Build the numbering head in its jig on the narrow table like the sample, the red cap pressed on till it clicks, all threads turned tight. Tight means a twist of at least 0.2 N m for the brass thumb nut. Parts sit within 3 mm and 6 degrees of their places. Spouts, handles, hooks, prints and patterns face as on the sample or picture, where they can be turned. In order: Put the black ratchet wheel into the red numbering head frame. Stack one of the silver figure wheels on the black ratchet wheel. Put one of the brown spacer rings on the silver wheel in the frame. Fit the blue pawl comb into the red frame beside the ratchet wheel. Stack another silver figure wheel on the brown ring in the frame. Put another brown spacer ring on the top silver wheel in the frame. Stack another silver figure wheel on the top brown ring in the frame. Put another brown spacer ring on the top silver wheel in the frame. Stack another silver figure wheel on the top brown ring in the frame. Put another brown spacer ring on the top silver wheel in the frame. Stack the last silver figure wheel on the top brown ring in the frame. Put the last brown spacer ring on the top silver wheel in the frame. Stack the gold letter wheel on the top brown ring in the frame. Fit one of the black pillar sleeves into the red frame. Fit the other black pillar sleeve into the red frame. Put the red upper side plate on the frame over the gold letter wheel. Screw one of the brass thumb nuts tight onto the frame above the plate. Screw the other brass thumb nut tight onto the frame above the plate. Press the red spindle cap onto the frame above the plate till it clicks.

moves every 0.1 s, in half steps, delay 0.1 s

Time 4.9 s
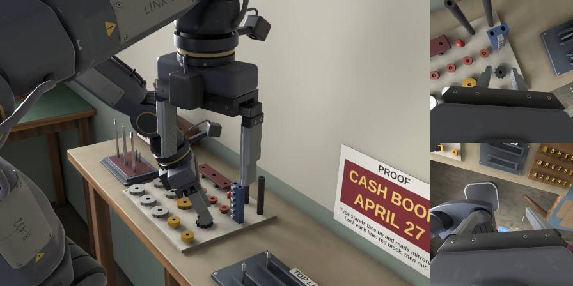C524 R496570389500600500579500438110e452527327 L495637469542591503508500400044e410533468

L496520500
L498512499
hold
hold
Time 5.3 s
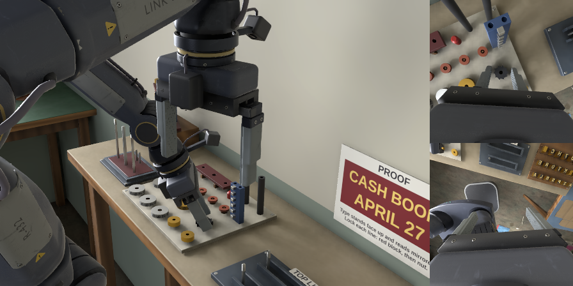C524 R496570389500600500579500438110e452527327 L495640469542591503508500400044e412534468

L496498498500500500460
L496498498500500500460
L498498499500500500460
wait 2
L497498501500500500467
hold
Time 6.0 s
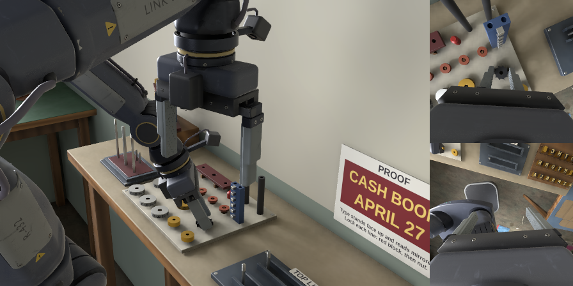C524 R496570389500600500579500438110e452527327 L495640469542591503508500400033e412534469

hold
L496498498
hold
hold
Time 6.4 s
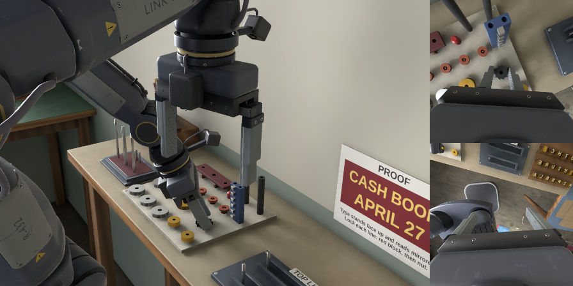C524 R496570389500600500579500438110e452527327 L495640469542591503508500400033e412534469

L498496499
L497488503500498500500
L493476508
L478468523501494498500
L463462543501490498500
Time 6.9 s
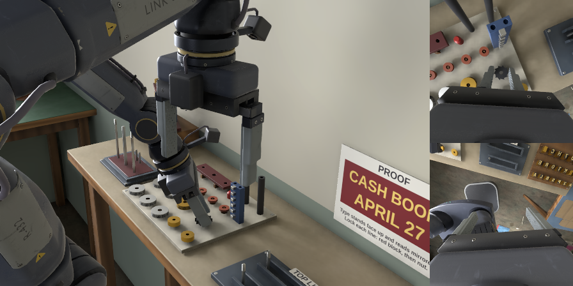C524 R496570389500600500579500438110e452527327 L494637470542591504509500400033e408532469

R496498498 L451454562500486500500
L443450570499484502500
L443450570500484500500
L442448573500484500500
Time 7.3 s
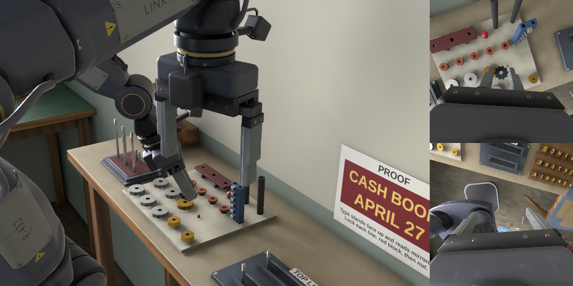C524 R496570389500600500579500438110e452527326 L484627484542591508519500402033e395527472

L440448573500482500500
L442448573500484500500
L442448573500484500500
L443450572500484500500
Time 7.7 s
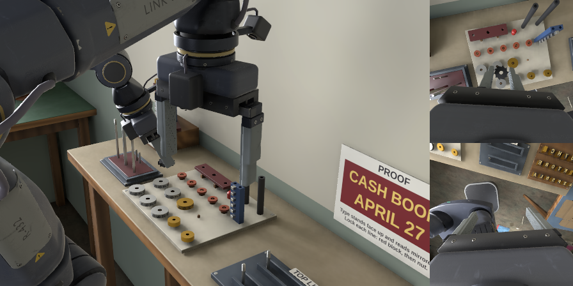C524 R496569389500600500579500438110e452527326 L472616499541591513531500405033e381524472

L439452575502482501500
L438460578500482500500
L438476578500482500500
L437490580500484500500
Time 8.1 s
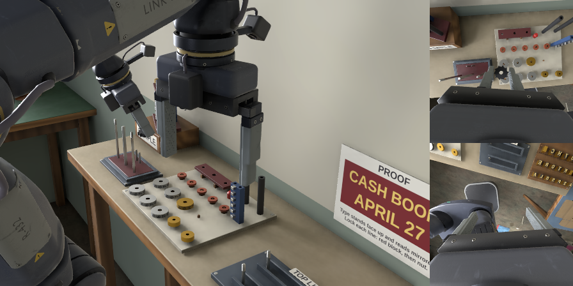C524 R496569389500600500579500438110e452527326 L459607516539590518543499410033e372523471

L439502575500486500500
L448508563500486500500
L465510542502490501500
L480512522
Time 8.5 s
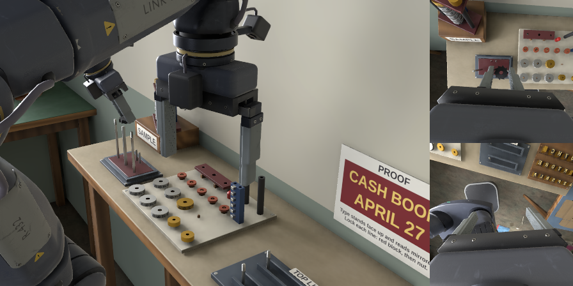C524 R496569389500600500579500438110e452527326 L447608531536591522552499415033e369524474

L490512509500498500500
L497512503
hold
hold
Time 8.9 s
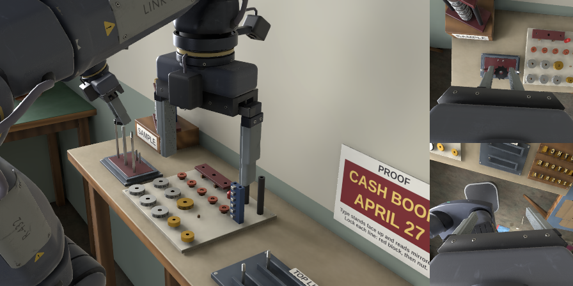C524 R496569389500600500579500438110e452527326 L445611533536591522553499415033e369525475

L499498497
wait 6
L499498497
hold
hold
hold
L500504500500498500500
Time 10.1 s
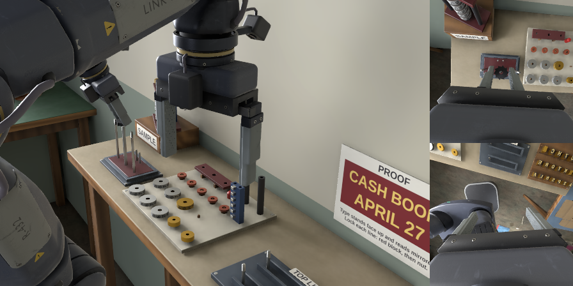C524 R496569389500600500579500438110e452527326 L445611533536591522553499415033e369525475

L502512501500496500500
L500520500
L498528499
L499546497
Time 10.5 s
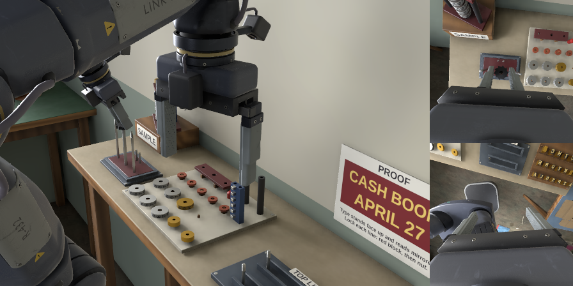C524 R496569389500600500579500438110e452527326 L446615533536591523555499416033e371526476

L499562497
L498572499
L498572499
L498564499
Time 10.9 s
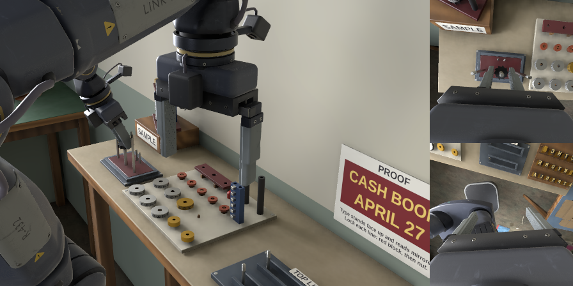C524 R496569389500600500579500438110e452527326 L446630533535591523555499416033e376529482

L499550497
L499530497
L497516497
hold
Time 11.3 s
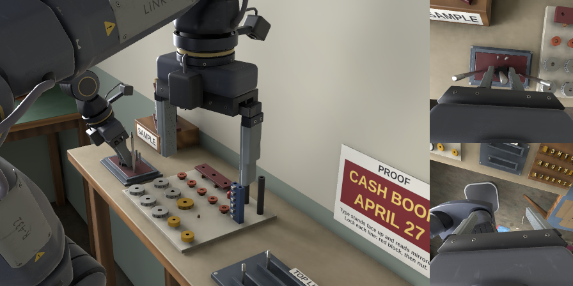C524 R496569389500600500579500438110e452527326 L446638533536591523555500416033e379532485

L498500499
hold
L498500499500500500500
hold
hold
L498500499500500500512
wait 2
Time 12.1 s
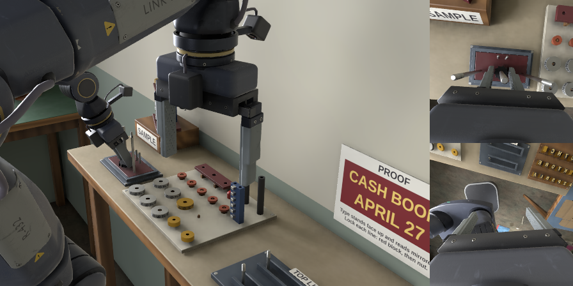C524 R496569389500600500579500438110e452527326 L446638533536591523555500416033e379532485

hold
L499500497
L490498492
L480492485
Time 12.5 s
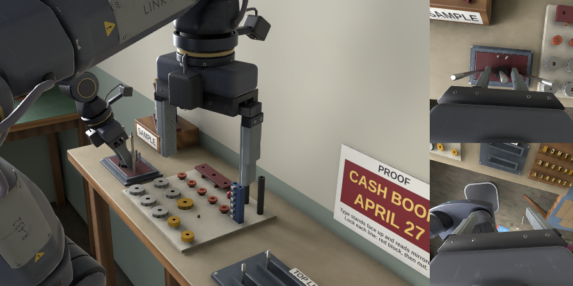C524 R496569389500600500579500438110e452527326 L446638533536591523555500416045e378532484

L467478476
L460466466
L477446471
L503426477
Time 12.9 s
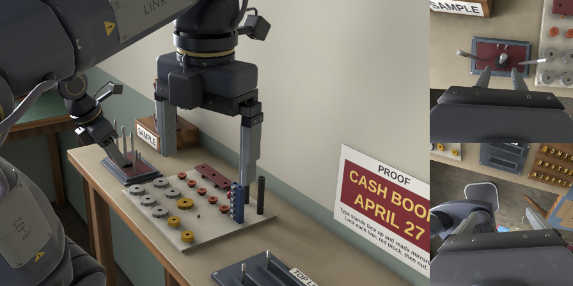C524 R496569389500600500579500438110e452527326 L439633527536591523555500416045e371527477

L523412481
L534408481
L549420475
L566442466
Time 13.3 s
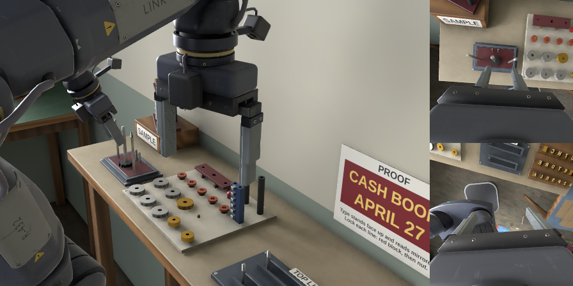C524 R496569389500600500579500438110e452527327 L444615523536590523555500416045e369522470

L580470457
L585500457
L573536463
L556566469
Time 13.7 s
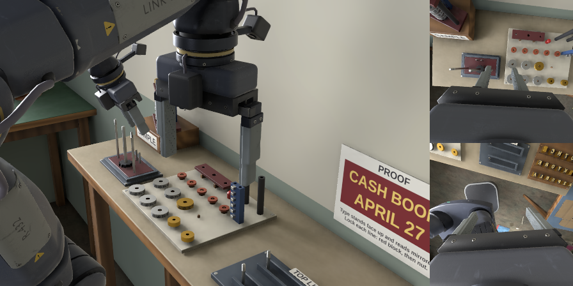C524 R496569389500600500579500438110e452527326 L462611515535591523555500416045e380523471

L534586479
L521592487
L509578493
L504558495
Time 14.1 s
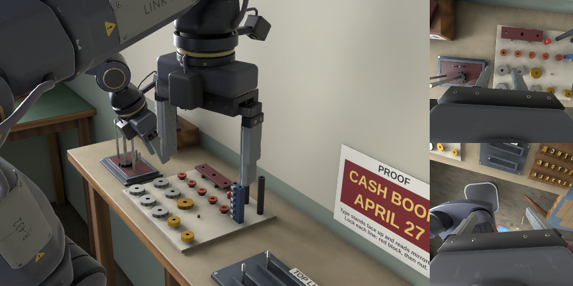C524 R496569389500600500579500438110e452527326 L469629511535591523555500416045e392528474

L502536496
L499518497
L498506499
hold
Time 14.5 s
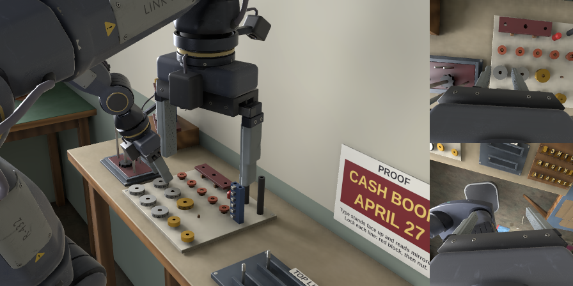C524 R496569389500600500579500438110e452527326 L469636511535591523555500416045e396530475

hold
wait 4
L498508499
L497516501
L497516501
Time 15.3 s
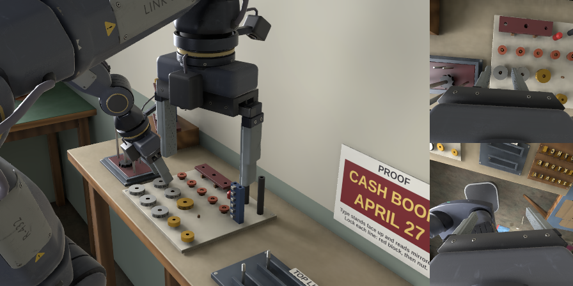C524 R496569389500600500579500438110e452527326 L470638511536591523555500416045e397530475

L498512499
L498506499
hold
hold
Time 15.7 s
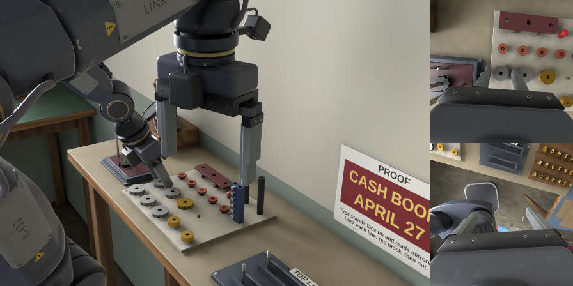C524 R496569389500600500579500438110e452527326 L470640511536591523555500416045e398531476

hold
L498498499502498501460
L498498499502498501460
L499498497500500500460
hold
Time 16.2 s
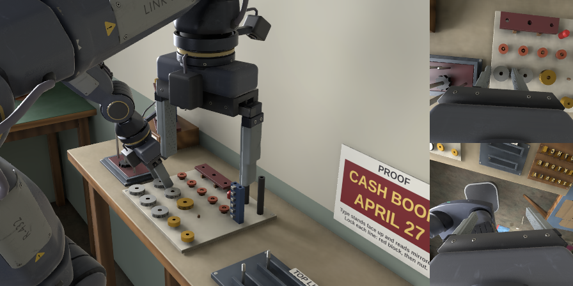C524 R496570389500600500579500438110e452527326 L470640511535591524555501417038e399531475

L498498499500500500490
L498498499500500500490
L498498499500500500490
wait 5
L498488499
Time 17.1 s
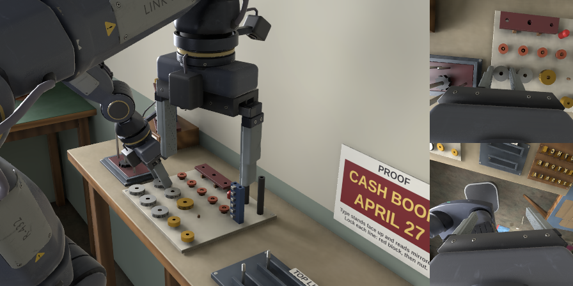C524 R496569389500600500579500438110e452527326 L470640511535591524555500417035e399531475

L496474500
L488452508
L481434516
L474418522
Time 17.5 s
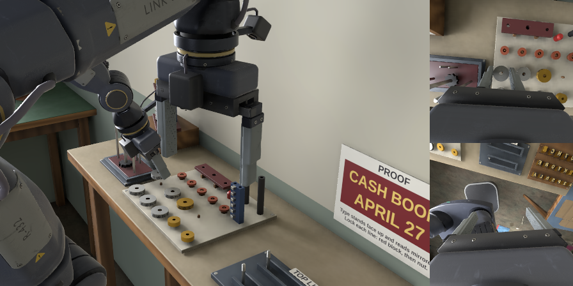C524 R496569389500600500579500438110e452527326 L468631513535591524555501417035e392528474

L470410526
L467410528
L463414532
L451436545
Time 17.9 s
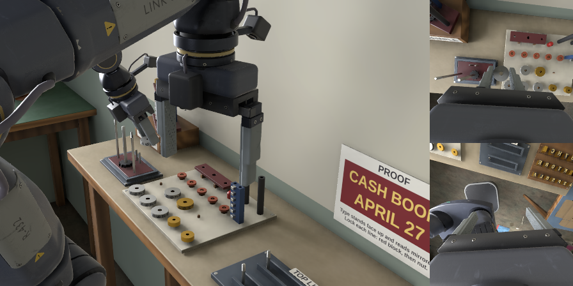C524 R496569389500600500579500438110e452527326 L461612519535591524555500417035e379524472

L440462556
L440488556
L445504549
L460512533
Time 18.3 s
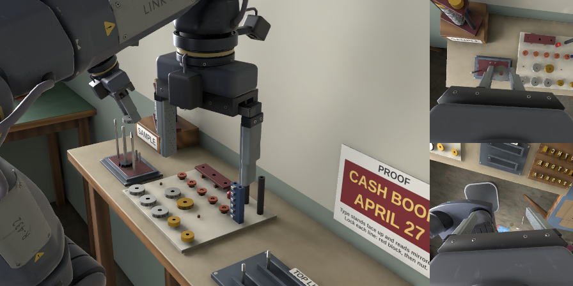C524 R496569389500600500579500438110e452527326 L449608530535591523555500417035e371524473

L477514519
L491514505
L497512501
hold
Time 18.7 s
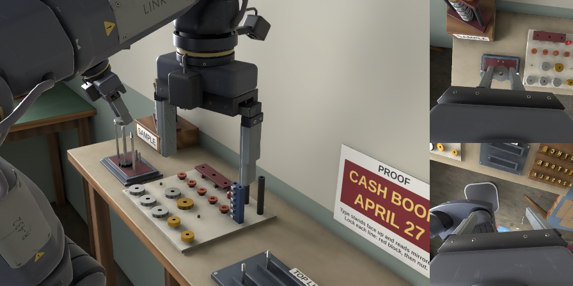C524 R496569389500600500579500438110e452527326 L446611533535591523555500417035e370525474

hold
L499498497
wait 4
L498504499
L498510499
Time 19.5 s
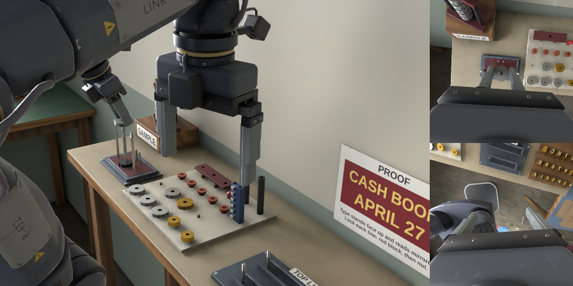C524 R496569389500600500579500438110e452527326 L446612533535591524555500417035e371525475

L498518499
L498526499
L498542499
L497558497
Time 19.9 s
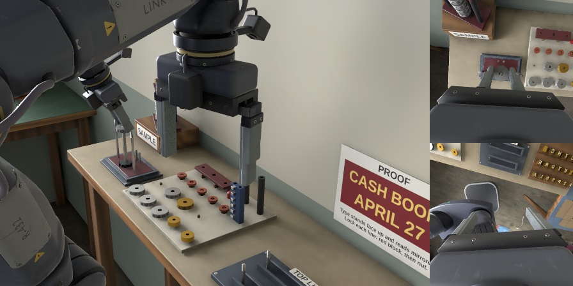C524 R496569389500600500579500438110e452527326 L446618533535591524555501417035e372526477

L499566497
L499568497
L498556499
L496542498
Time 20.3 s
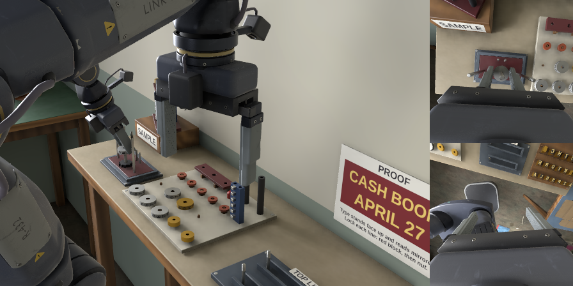C524 R496569389500600500579500438110e452527326 L446632533535591524555500417035e377530482

L498526499
L499514497
hold
hold
